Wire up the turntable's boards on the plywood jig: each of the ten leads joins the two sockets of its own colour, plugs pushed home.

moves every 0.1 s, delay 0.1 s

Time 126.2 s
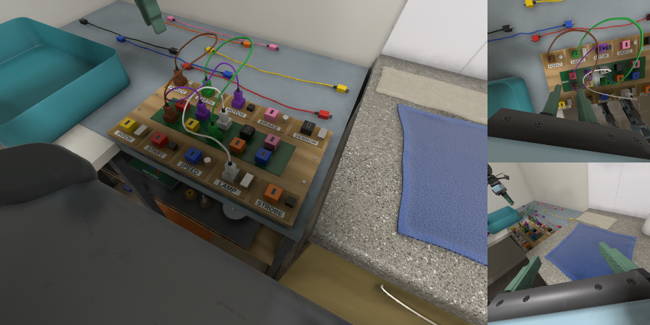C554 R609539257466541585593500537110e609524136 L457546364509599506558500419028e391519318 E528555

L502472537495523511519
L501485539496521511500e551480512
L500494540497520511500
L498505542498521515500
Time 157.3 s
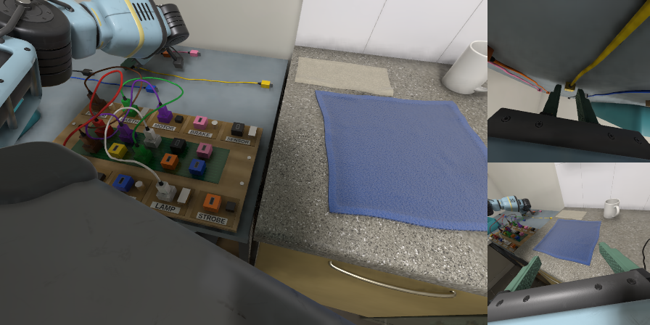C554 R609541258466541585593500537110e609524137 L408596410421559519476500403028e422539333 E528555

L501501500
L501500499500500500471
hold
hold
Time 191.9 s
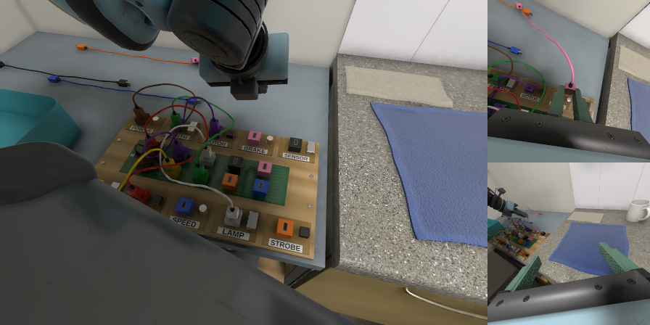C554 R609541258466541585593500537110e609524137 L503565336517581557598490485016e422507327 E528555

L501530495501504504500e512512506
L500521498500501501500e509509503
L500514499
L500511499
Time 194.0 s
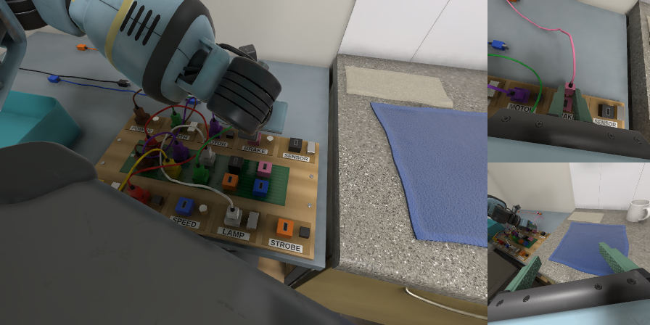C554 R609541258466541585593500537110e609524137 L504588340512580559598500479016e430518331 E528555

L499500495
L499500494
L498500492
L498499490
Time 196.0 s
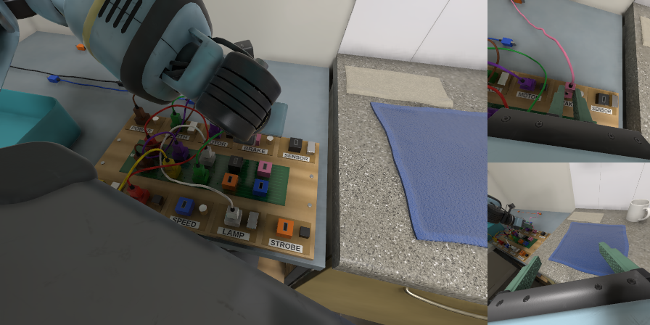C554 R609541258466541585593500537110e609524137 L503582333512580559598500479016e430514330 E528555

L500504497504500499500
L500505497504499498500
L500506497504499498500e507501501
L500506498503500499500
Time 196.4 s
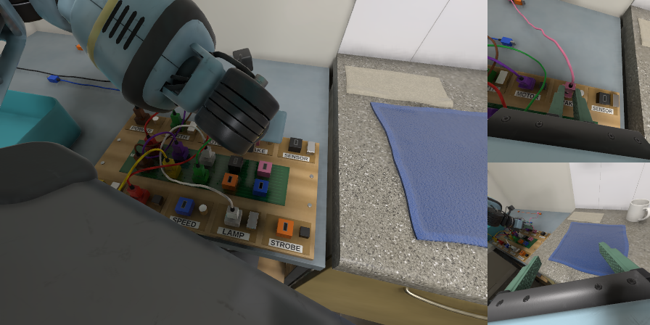C554 R609541258466541585593500537110e609524137 L503584333513577563598500480016e433516331 E528555

L500507499
L500509500
L500510500
L500513500498500501500
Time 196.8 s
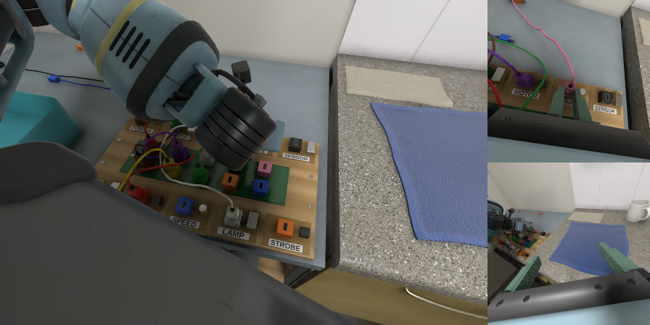C554 R609541258466541585593500537110e609524137 L503587332513575565598500480016e434517331 E528555

L500517500
L500519500495500501500
L500519500
hold
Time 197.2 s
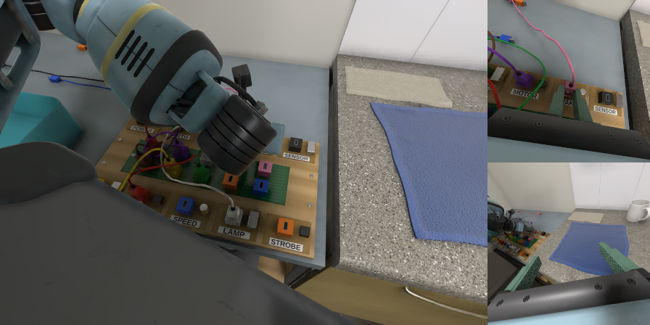C554 R609541258466541585593500537110e609525137 L503588333513574566598500481017e435518332 E528555

L500516499495501502500
hold
hold
L500513499
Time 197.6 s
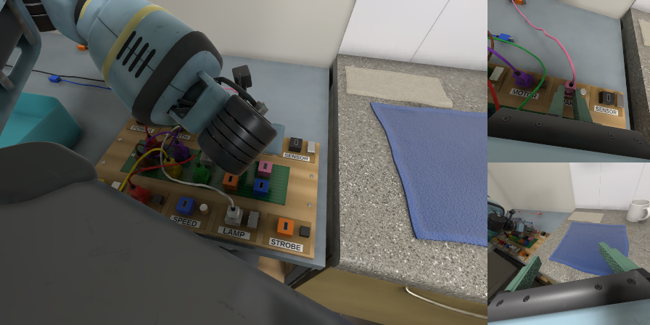C554 R609541258466541585593500537110e609524137 L503588333513574566598500480016e435518332 E528555

L500510499
L500506499496501501500
L500501499e497495499
L500496499498500500500
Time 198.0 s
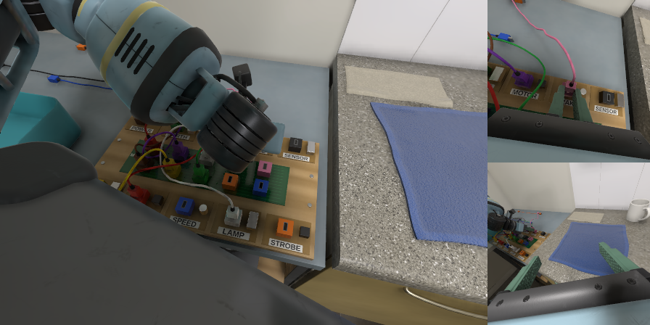C554 R609541258466541585593500537110e609524137 L503588332513575564598500480016e434517331 E528555

L500491499500500500500
L500488500
L500489501501500500500
L500490501
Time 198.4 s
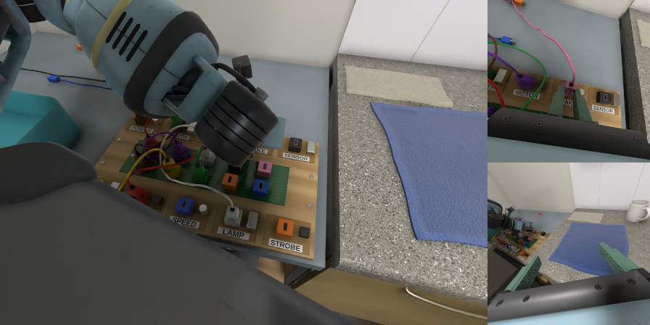C554 R609541258466541585593500537110e609524137 L503584332513575565598500480016e433515331 E528555

L500492500
hold
hold
L500500500
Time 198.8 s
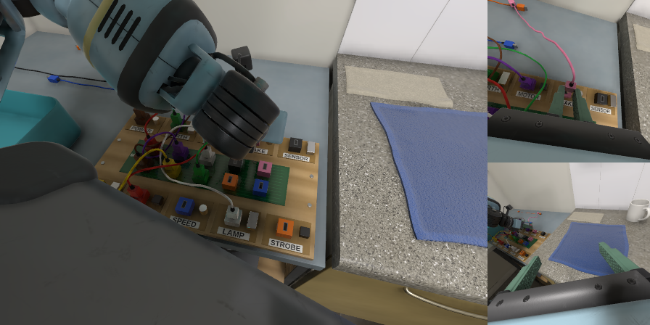C554 R609541258466541585593500537110e609524137 L503582332513575565598500480016e433514330 E528555

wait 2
L500502500501500500500
L500505501501500499500
L499508501502500499500
L499510501502500499500
L500510500502501499500
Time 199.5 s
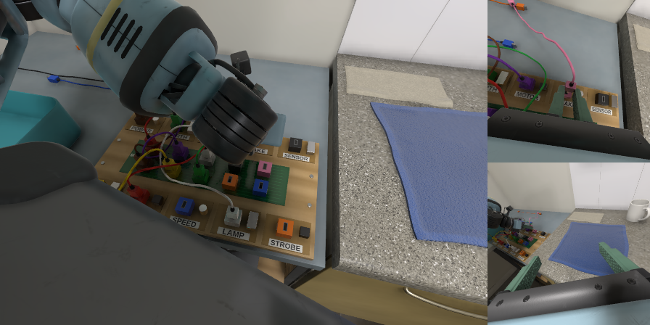C554 R609541258466541585593500537110e609524137 L503584332514573566598500480016e433516331 E528555

L500510500502501499500
L500509500e504504501
L500509500e503501501
L500510500499500500500
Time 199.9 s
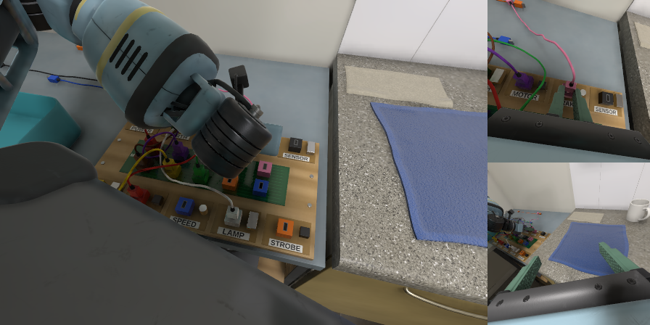C554 R609541258466541585593500537110e609524137 L503588333515572568598499479016e435518332 E528555

L500513499498500500500
L500515499496500501500
L500516499
hold
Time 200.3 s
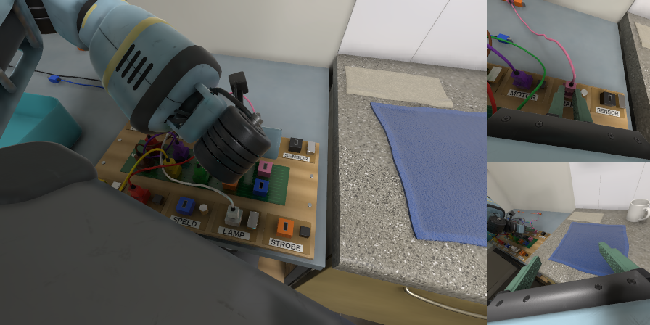C554 R609541258466541585593500537110e609524137 L503590333515571569598499480016e436520332 E528555

L500512499
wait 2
L500508499498501501500
L500505499499501500500
L500503499
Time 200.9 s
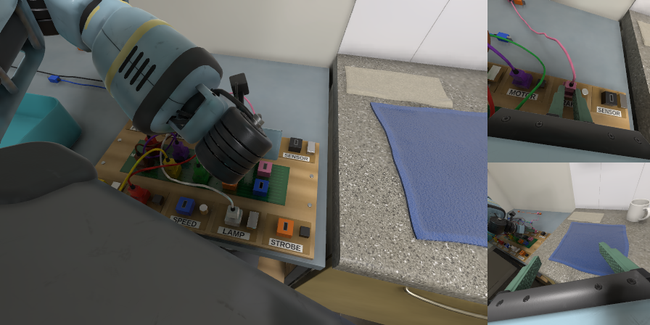C554 R609541258466541585593500537110e609524137 L503590333515571569598499480016e435520332 E528555

L500501499499501500512
hold
hold
hold
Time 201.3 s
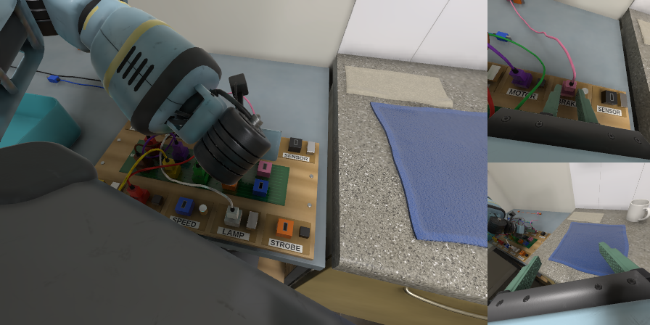C554 R609541258466541585593500537110e609524137 L503590333515572568598499479028e435520332 E528555

L500498500499500500500
L500488501495500501500
L499477503489500503500
L496467506480501506500
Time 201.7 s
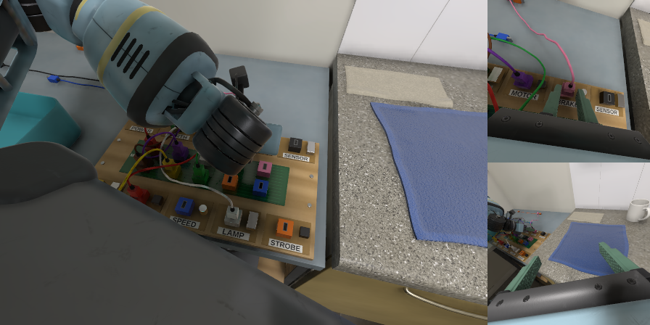C554 R609541258466541585593500537110e609524137 L503585333514577562598499479028e431516331 E528555

L494462509473503509500
L493462511470509510500
L492466513471516511500
L491470515474522511500
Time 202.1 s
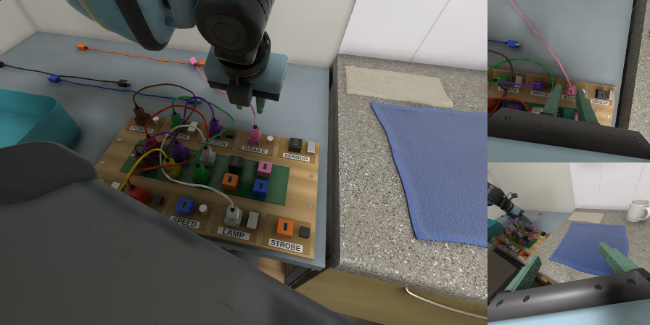C554 R609541258466541585593500537110e609524137 L500569338508597525594501467028e420511328 E528555

L489472518478526511500
L486474524486531509500
L483476530493535506500
L480480535497537504500
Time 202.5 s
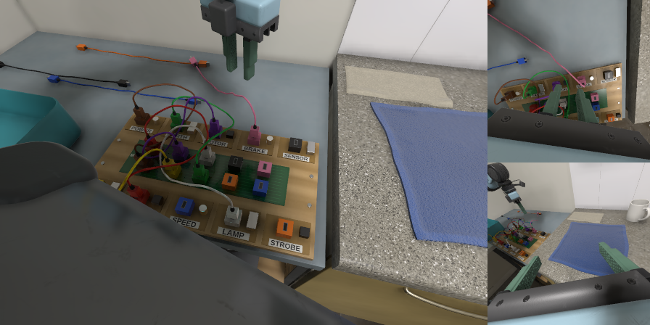C554 R609541258466541585593500537110e609524137 L494557348501600500570499429028e420511328 E528555

L478484538499537502500
L477490540500537501500e497501500
L477494541500537501519
L477498541501538501500
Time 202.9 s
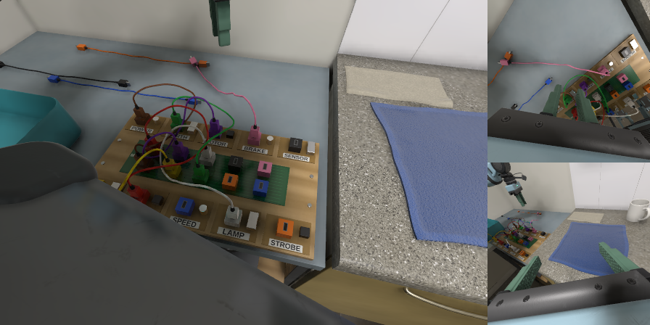C554 R609541258466541585593500537110e609524137 L484552365500600499523499403031e419513328 E528555

L478503541500538500500
L478507541500538501500
L478510540501537502500
L480512538503536506500e511504502
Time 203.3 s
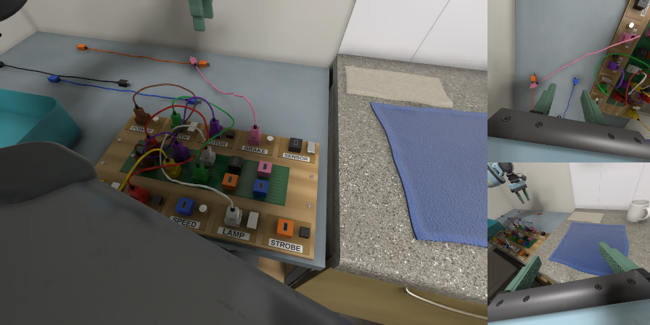C554 R609541258466541585593500537110e609524137 L474555383499600500468500405047e422517330 E528555

L482514535506534510500e512501502
L485514530512530516500
L486516527517527519500
L488517525520526519500
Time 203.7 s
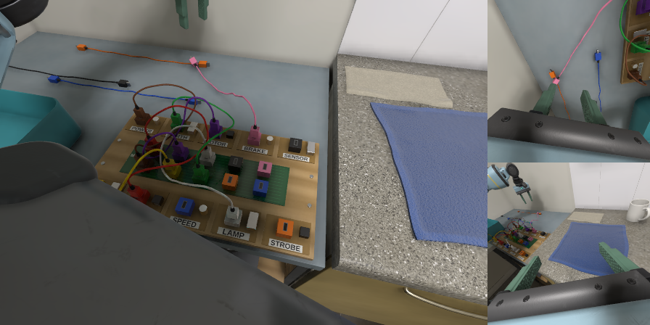C554 R609541258466541585593500537110e609524137 L468560395485598514433501426047e425517331 E528555

L488517523522525518500
L488519522524524515500
L490522520525523513500
L491526518526519512500e474513495
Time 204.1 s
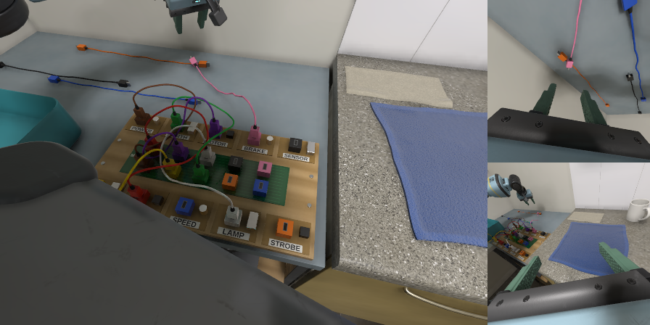C554 R609541258466541585593500537110e609524137 L461570406474578557409500459047e414522329 E528555

L493529516527514510500e481517497
L495528512523508507500e491517500
L497525507516504505500
L499518504508501502500
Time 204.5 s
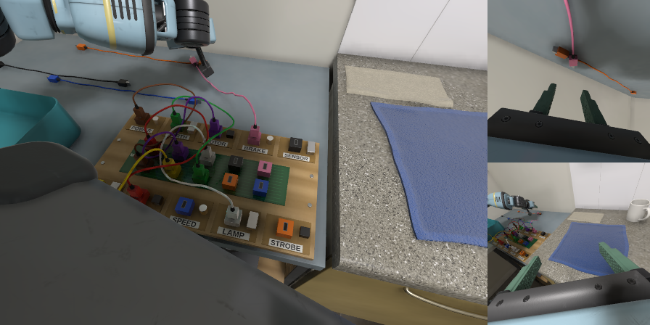C554 R609541258466541585593500537110e609524137 L459582410476552582404500472047e410528329 E528555

L500513502503500501500
L500506501
hold
hold
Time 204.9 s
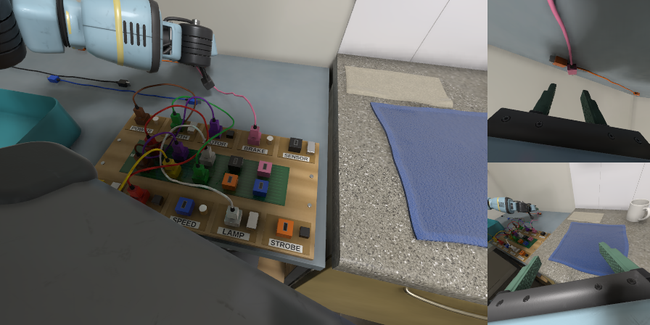C554 R609541258466541585593500537110e609524137 L459585411475549583404500472047e410530330 E528555

L499504502500498499488
L499508503499496499500
L500513504499495500500
L500515505499495500500
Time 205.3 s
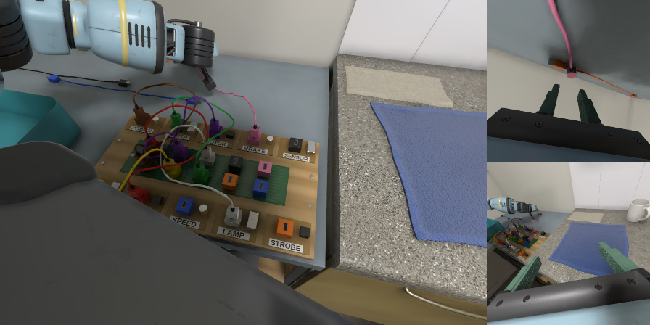C554 R609541258466541585593500537110e609524137 L458589412472550582405500467035e413532331 E528555

L499516504499496500500
L499514503
L500510501500499500500
L500506501
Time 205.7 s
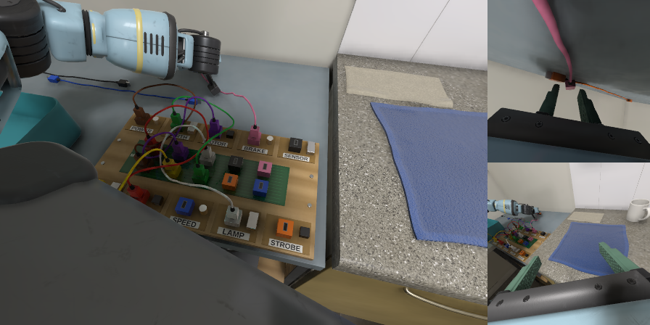C554 R609541258466541585593500537110e609524137 L458594413469551580407500464035e416535332 E528555

hold
L499502500
L499502499499500500464
hold
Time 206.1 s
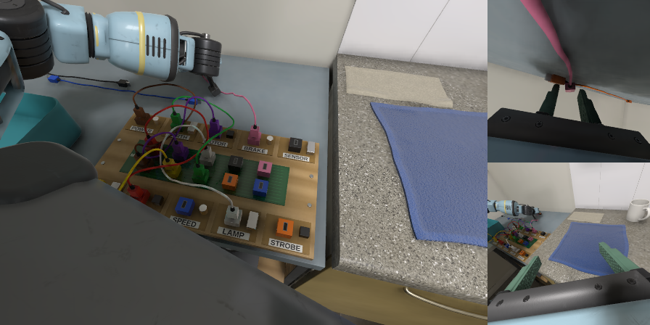C554 R609541258466541585593500537110e609524137 L458595414468551580407500463034e417535332 E528555

L500502500
L500502501500500500500
hold
L499501500
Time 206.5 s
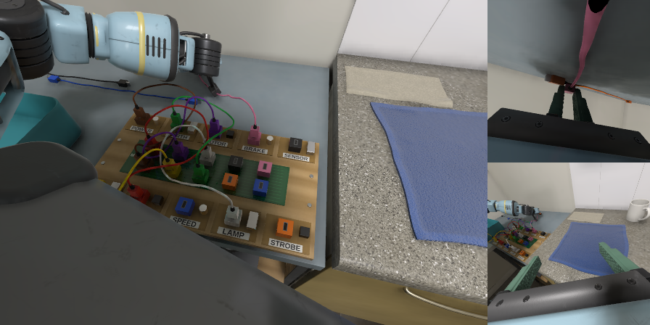C554 R609541258466541585593500537110e609524137 L458595414468551580407500463017e417535332 E528555

hold
hold
hold
L501490498500500499500
L502476496500498496500
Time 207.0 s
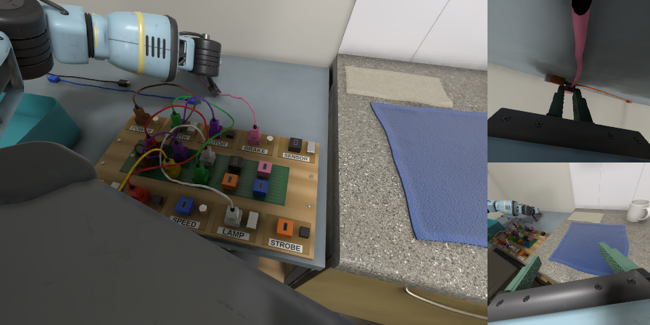C554 R609541258466541585593500537110e609524137 L458595413469551580407500463017e417535332 E528555

L507460489502494487500e489482496
L512452481504490477500e485479494
L516452474505487471500
L519457469505485468500
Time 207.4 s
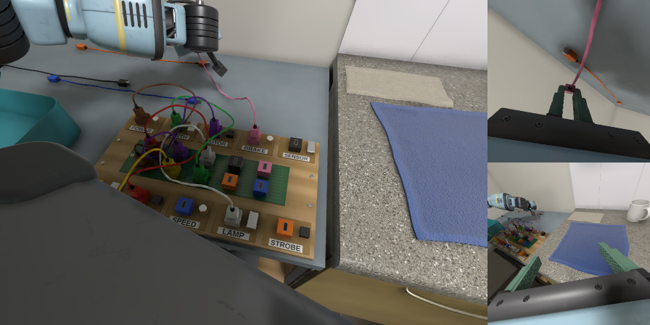C554 R609541258466541585593500537110e609524137 L463575406474555579417529452017e410528329 E528555

L522463464504484467500
L524466460504483467500
L525472457502483468500e501492499
L527476455501482468500
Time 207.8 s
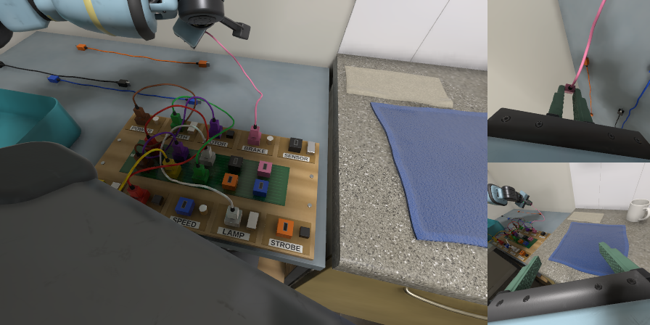C554 R609541258466541585593500537110e609524137 L472562391482560578449561440017e408525328 E528555

L528480454501482468500
L528484453500481468500
L528488452499481468500e516496504
L528492451498481468500e518495504
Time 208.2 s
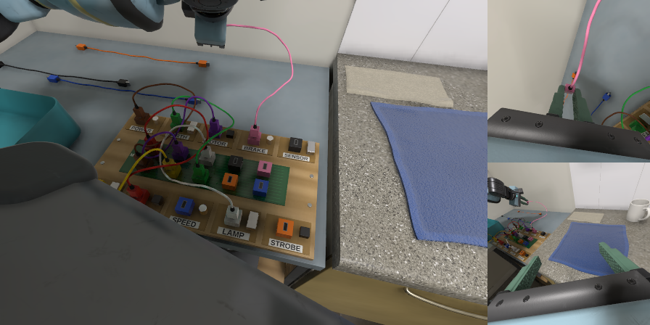C554 R609540258466541585593500537110e609524137 L485553369492567574506575434017e413523329 E528555

L528496449497480468500e520489503
L527501449496480469500e522482501
L527506449495479470500e525476499
L525513449494479470500e524477498
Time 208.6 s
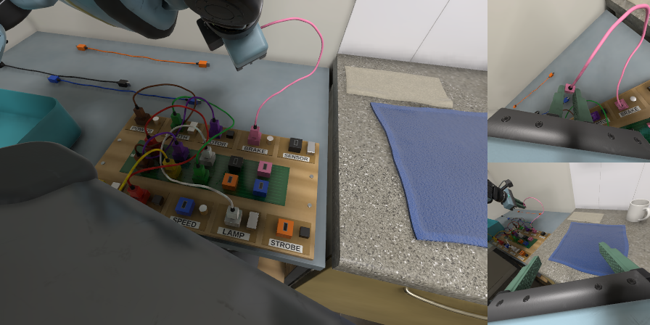C554 R609541258466541585593500537110e609524137 L497553347501571570557557441017e423516330 E528555

L522519450494479470500e525480497
L519524452493478470500e527492500
L516531455491478471500e528499501
L513537460491480473500e527509503
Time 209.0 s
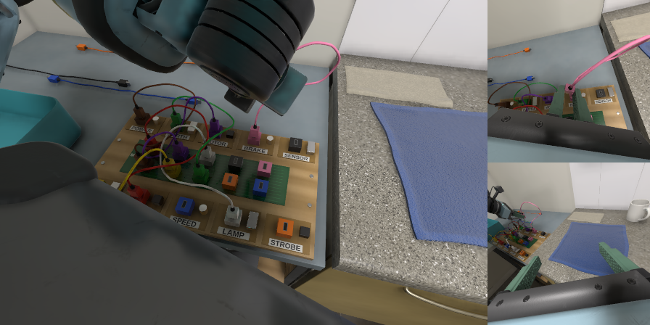C554 R609541258466541585593500537110e609524137 L505563326511575565590520462017e435511330 E528555

L509538467493484479500e526520505
L505536475495489487500e522523506
L501529484497495493500e516517502
L500521490e510514502
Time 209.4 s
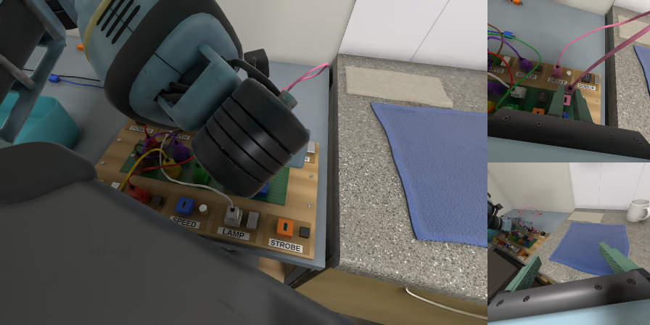C554 R609541258466541585593500537110e609524137 L508577315516577562598498478017e444519332 E528555

L500514493e508510501
L500510496
L500505498
hold
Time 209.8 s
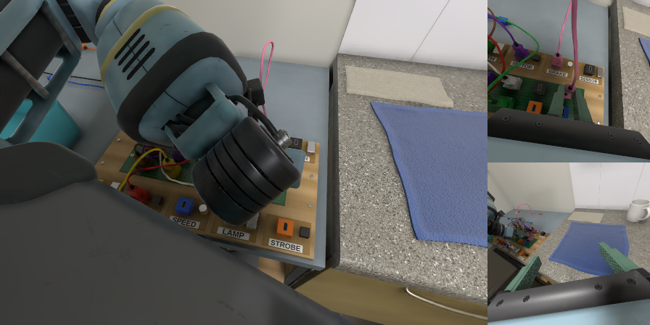C554 R609541258466541585593500537110e609524137 L508582313516577562597497478017e446522332 E528555

hold
hold
hold
hold
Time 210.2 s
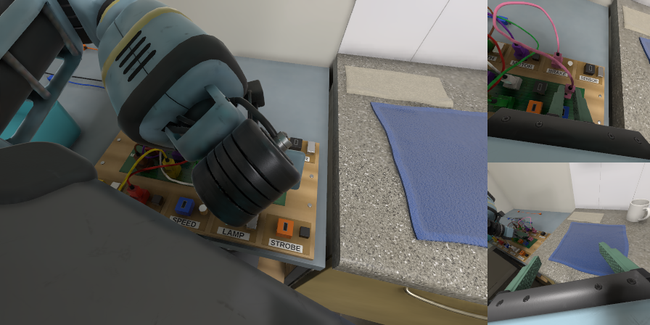C554 R609541258466541585593500537110e609524137 L508582313516577562597497478017e447522332 E528555

hold
hold
hold
L500503500500499500500
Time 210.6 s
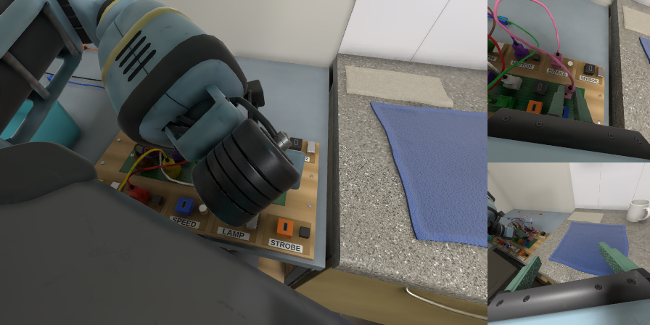C554 R609541258466541585593500537110e609524137 L508582313516577562597497478017e447522332 E528555

L500505501499499500500
L500508501499499500500
L500509501499499500500
L500509500499499500500
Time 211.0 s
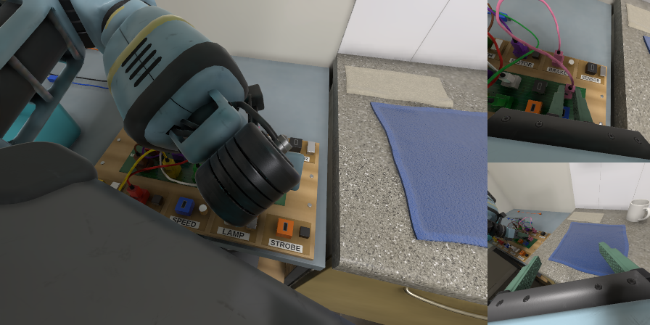C554 R609541258466541585593500537110e609524137 L507585313515577561598497479017e447524332 E528555

L500509500
L500511500499500501500
L500513500498500501500
L500514500497500501500
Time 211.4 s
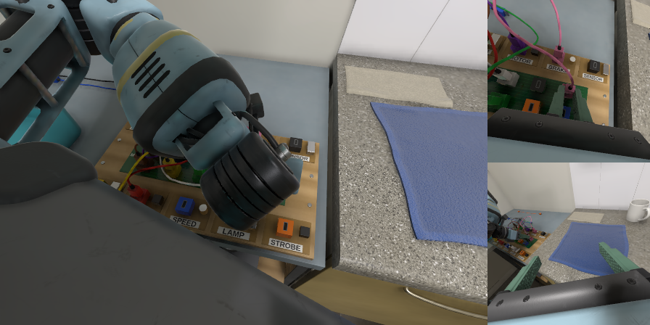C554 R609541258466541585593500537110e609524137 L508588313514578561598497480017e448527333 E528555

L500514501
L500513500
hold
hold
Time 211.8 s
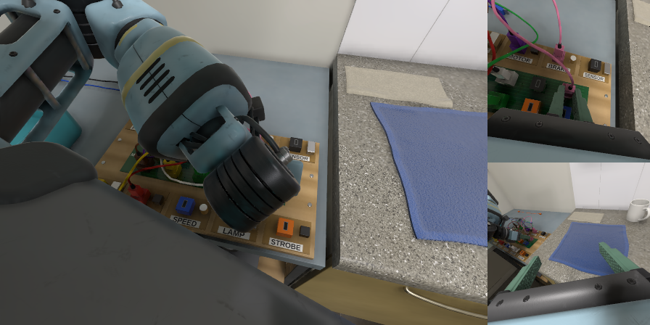C554 R609541258466541585593500537110e609524137 L508589314514577562598498480017e449528333 E528555

L500509501497501500500e497501500
L500505501498501500500
L500503501
L500502500499500500512
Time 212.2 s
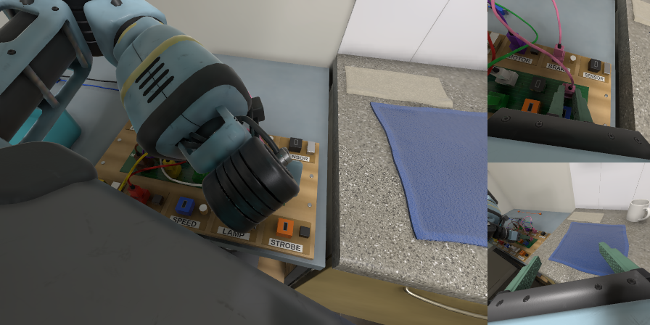C554 R609541258466541585593500537110e609524137 L508589313514577562598498480017e448527333 E528555

hold
hold
hold
L500497500499500500500
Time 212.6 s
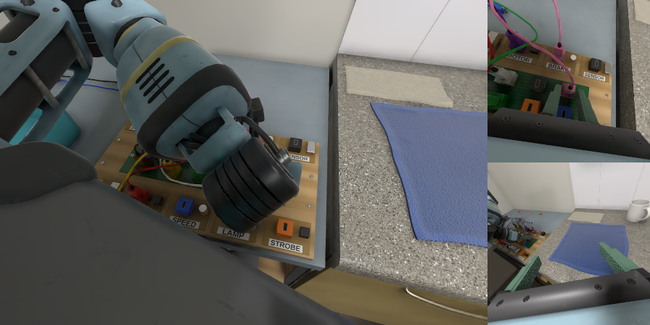C554 R609541258466541585593500537110e609524137 L508589313514578561598498480029e448527332 E528555

L499488501495500501500
L498476503490500503500
L496465505481498505500
L494457507473496507500e464481498
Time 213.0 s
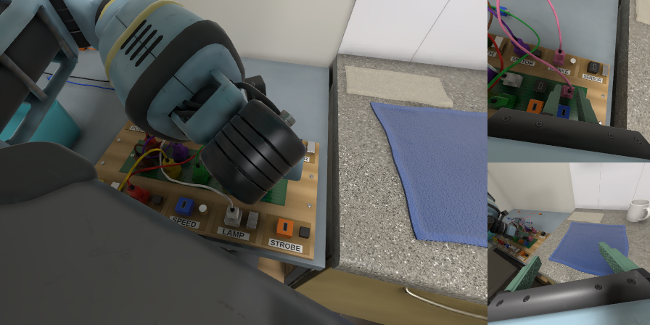C554 R609541258466541585593500537110e609524137 L507580314510587548598499482029e440522332 E528555

L492455510469492506500e469483496
L490456512470487504500
L486457517475482502500
L480457523482478501500
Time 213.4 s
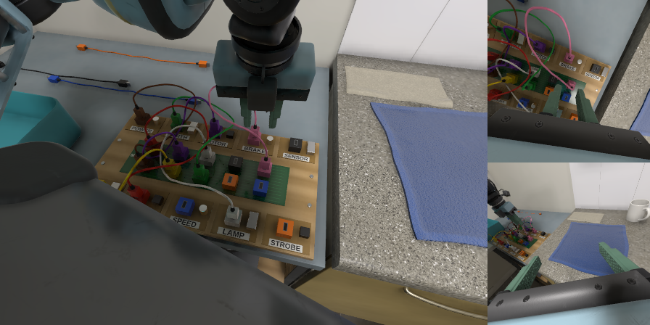C554 R609541258466541585593500537110e609524137 L503560320501600509600499500029e428517331 E528555

L474457531490474500500
L468461538497472500519e474485491
L464470544500471501500e471482488
L461481547501472501500e472489489
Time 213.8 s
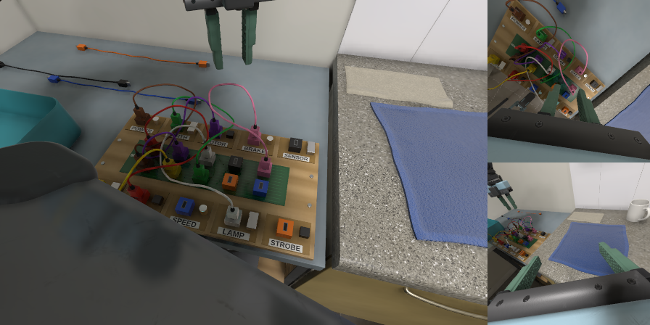C554 R609541258466541585593500537110e609524137 L490544335500600499592500540047e417511327 E528555

L460495549501472500500e474502493
L461507550500472499500e477510496
L463521546498473498500e478515497
L468530540495474494500e477520497
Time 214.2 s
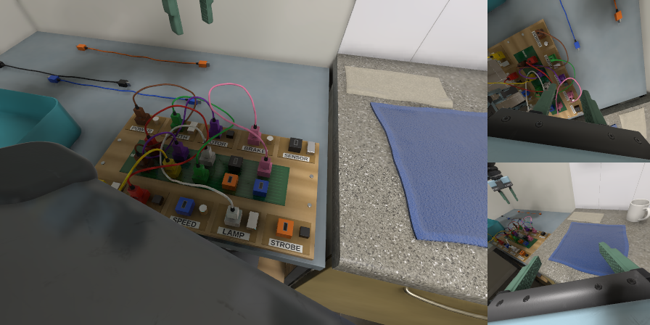C554 R609541258466541585593500537110e609524137 L473546356502600498568500573048e407514325 E528555

L475535532490477486500e473526495
L482536523487481478500
L486537517487483474500
L490537513487484472500
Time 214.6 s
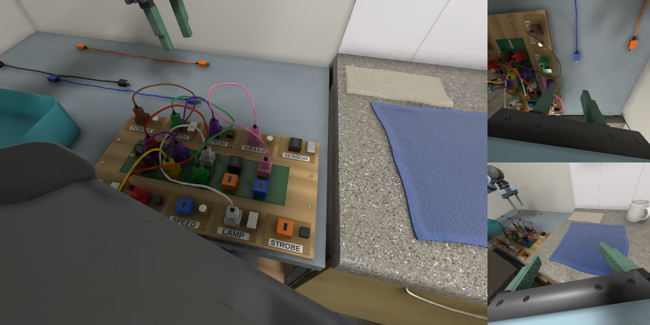C554 R609540258466541585593500537110e609524137 L464561367532594486542500591048e394526322 E528555

L493539509488485470500
L495539507490487470500
L495535505493491475500
L497528503495496481500
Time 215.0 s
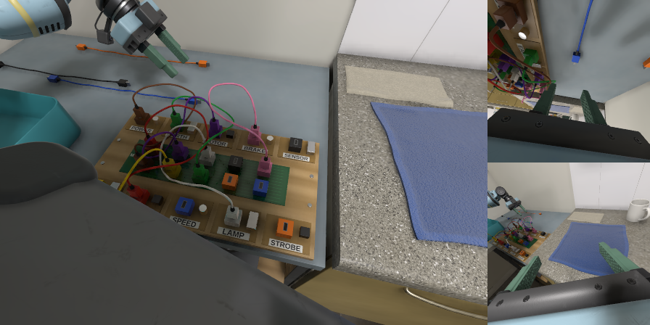C554 R609540258466541585593500537110e609524137 L461577371570570483523500597048e383538315 E528555

L500523501497499488500
L501519501499499493500
L501513500499500496500
L499510500499500498500
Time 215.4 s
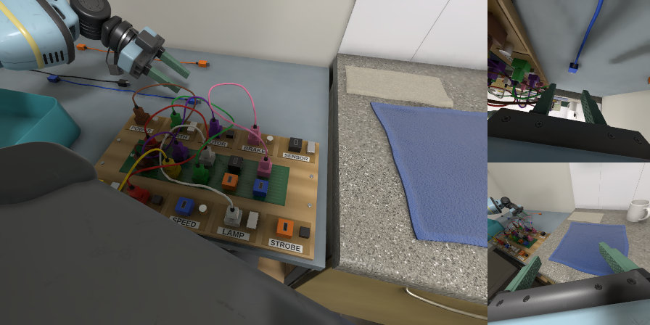C554 R609541258466541585593500537110e609524137 L460585371579559483522500598048e382542314 E528555

hold
L500502500
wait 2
L502502500500500500481
L504504499
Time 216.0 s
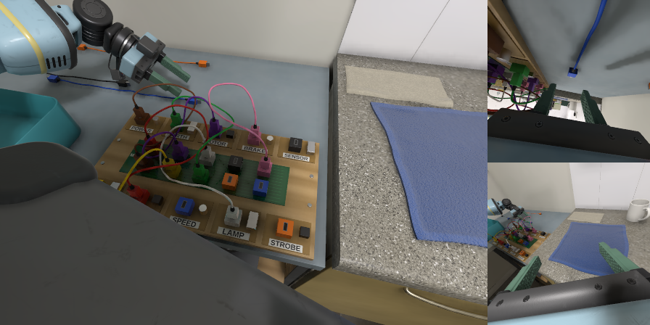C554 R609541258466541585593500537110e609524137 L460586371579559483522500598048e382543314 E528555

L505507499
L506509499
L507511499500499500500
L506511499
